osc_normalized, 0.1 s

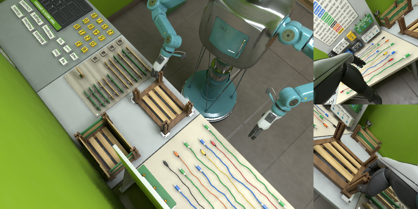R 446 -198 115, 3 1 -100, 99 -12 3, 23, tips 16 28 124, 24 65 125, 6 65 125. L 407 389 219, 0 0 -100, -100 0 0, 96, tips 15 12 123, 21 -106 124, 4 -106 125. Base. Camera 1031 268 1476, -29 -24 -92, -64 77 0

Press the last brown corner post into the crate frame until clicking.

[0.000, 0.000, 0.000, 0.000, 0.000, 0.000, 0.85, -0.004, -0.007, 0.000, 0.000, 0.000, 0.000, 0.000, 0.000, 0.000, 0.000, 0.000, 0.000, 0.000, 0.000, 0.000, -1.00, 0.000, 0.000, 0.000, 0.000, 0.000, 0.000, 0.000, 0.000, 0.000, 0.000, 0.000, 0.000]
